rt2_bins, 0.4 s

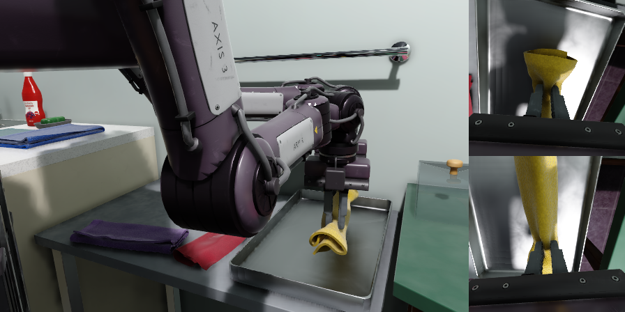R 458 -34 815, 0 0 -100, 66 -76 0, 12. L 582 82 815, 0 0 -100, 65 -76 0, 12. Base. Camera 10 -482 1104, 46 86 -25, 88 -48 -4

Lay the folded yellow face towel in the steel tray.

0 130 127 128 128 128 102 233 141 113 127 129 128 101 233 128 128 128
